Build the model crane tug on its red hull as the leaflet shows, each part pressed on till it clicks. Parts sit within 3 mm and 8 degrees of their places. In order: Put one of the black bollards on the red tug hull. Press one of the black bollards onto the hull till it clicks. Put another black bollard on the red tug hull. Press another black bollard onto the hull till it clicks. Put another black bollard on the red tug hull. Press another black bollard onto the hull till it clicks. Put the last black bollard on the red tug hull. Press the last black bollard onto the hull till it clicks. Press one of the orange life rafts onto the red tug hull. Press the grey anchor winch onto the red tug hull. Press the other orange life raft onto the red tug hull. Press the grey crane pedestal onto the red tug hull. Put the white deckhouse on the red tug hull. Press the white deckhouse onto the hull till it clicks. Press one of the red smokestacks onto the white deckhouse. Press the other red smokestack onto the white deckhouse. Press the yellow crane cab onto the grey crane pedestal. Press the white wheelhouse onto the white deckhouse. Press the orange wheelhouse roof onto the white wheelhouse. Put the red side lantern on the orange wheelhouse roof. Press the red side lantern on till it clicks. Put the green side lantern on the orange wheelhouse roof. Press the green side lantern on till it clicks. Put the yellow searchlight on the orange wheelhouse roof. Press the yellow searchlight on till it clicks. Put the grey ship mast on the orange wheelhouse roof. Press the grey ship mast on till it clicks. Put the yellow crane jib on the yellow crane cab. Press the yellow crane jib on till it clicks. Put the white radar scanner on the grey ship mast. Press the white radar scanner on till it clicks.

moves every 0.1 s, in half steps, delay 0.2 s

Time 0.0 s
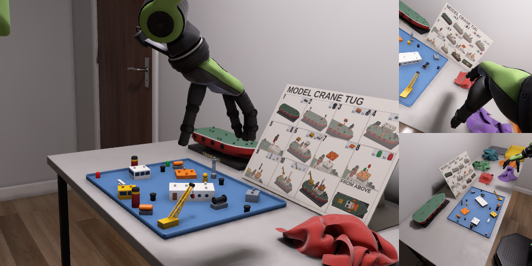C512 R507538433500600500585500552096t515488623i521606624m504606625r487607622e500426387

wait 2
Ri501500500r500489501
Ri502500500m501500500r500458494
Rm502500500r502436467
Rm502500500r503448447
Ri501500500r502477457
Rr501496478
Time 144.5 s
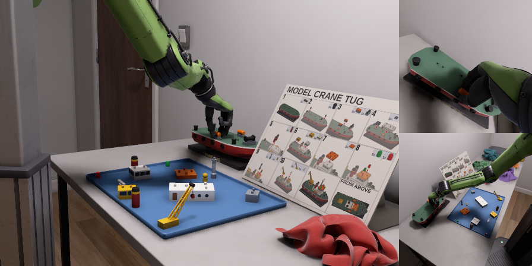C512 R518573599499600500584501555012t516534625i524562625m507560625r490541566e481513513

R500498500t501516494i498495498m499494497r500500497
R500494500t503526489i498491496m499488494
R500488500t503528488i498487495m499486493r500500497
R501484498500500497500r500500497
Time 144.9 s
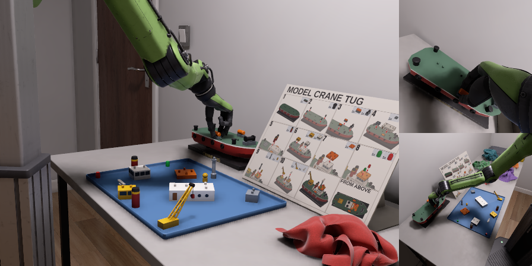C512 R518573599499600500584501555009t515535624i524560625m506559625r490541565e481513513

R503484492500502497500t503526489r500500497
R506488487500504497500r500500497
R508494486r500500497
R506498487
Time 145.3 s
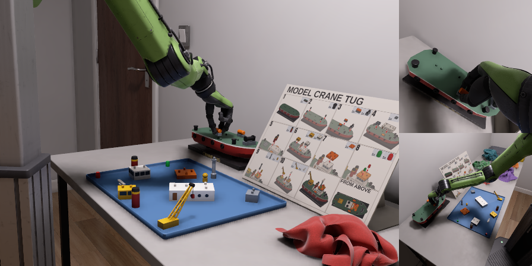C512 R518570599500600500584500554007t516537624i524560625m506559625r490541561e482513512

R504500491t502526489r500501497
R502500494500502500500
hold
R500500500500500500500r500501499
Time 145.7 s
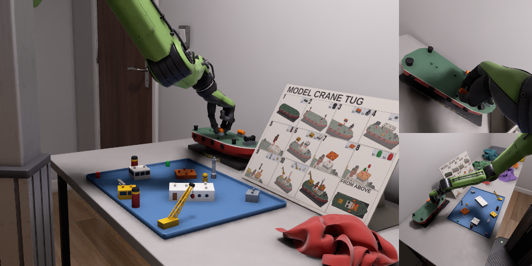C512 R519570596502600500585499553007t515537624i524560625m506559625r490541558e484513510

hold
R499506502500496500500
R497514500500490497500
R497518498500490497500
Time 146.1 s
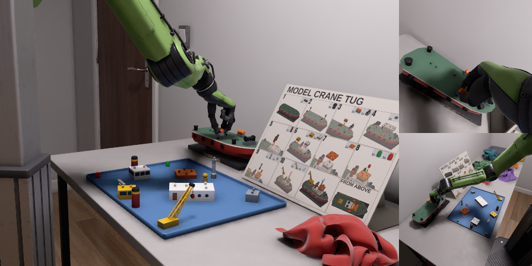C512 R520570596502600500585499553007t515537624i524560625m506559625r490542556e484513510

R498516499500494500500
R499510502
hold
hold
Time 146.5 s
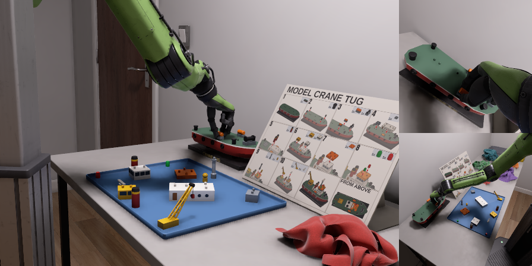C512 R519573596502600500582498557007t515537624i524560625m506559625r490542556e483513509

R501506498
R502514497
R502518494
R503524492499500502500
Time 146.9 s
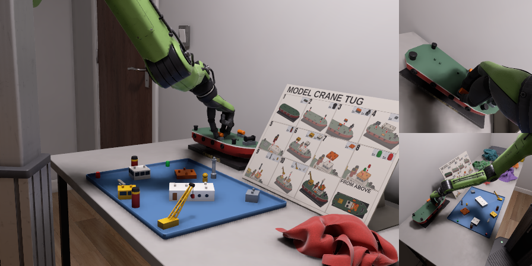C512 R519573596502600500582498557007t515537624i524560625m506559625r490542556e483513509

R506532492
R507536490t503527488r499501500
hold
R506528492
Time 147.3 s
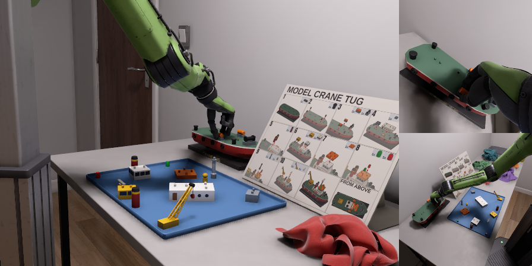C512 R519575596502600501582497558008t515536624i523559625m506558624r490542556e483513510

R504528491
R503526490
R499512494
R497498500
R499496502
